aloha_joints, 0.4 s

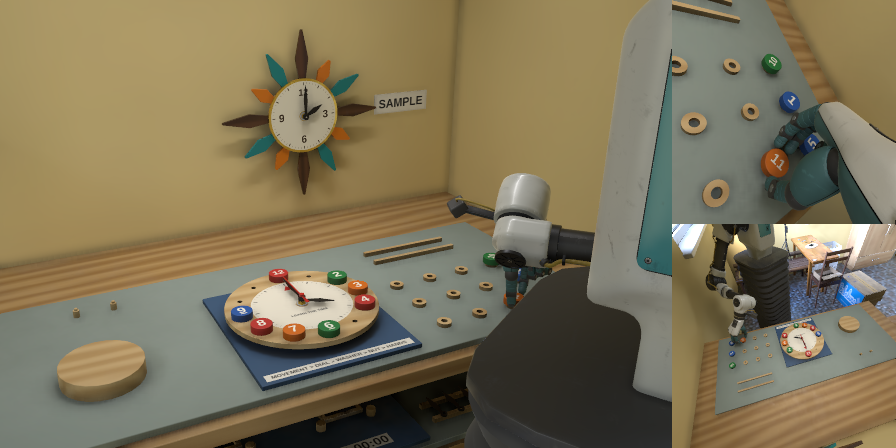R joints -16 36 109 -3 -90 91, 305 -487 40, 0 0 -100, 17 -99 0, 34, tips 15 22 124, 24 71 125, 6 72 125, -10 40 66, -22 39 59. Torso joints 451. Base. Camera -48 577 590, 52 -77 -37, -83 -56 0
[-0.284, 0.629, 1.901, -0.046, -1.574, 1.595, 0.36, 0.015, 0.022, 0.124, 0.024, 0.071, 0.125, 0.006, 0.072, 0.125, -0.010, 0.040, 0.066, -0.022, 0.039, 0.059, 0.451, 0.000, 0.000, 0.000]

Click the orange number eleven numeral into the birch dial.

[-0.282, 0.616, 1.886, -0.055, -1.559, 1.586, 0.13, 0.016, 0.037, 0.122, 0.023, 0.064, 0.125, 0.006, 0.065, 0.124, -0.010, 0.040, 0.063, -0.021, 0.039, 0.057, 0.451, 0.000, 0.000, 0.000]
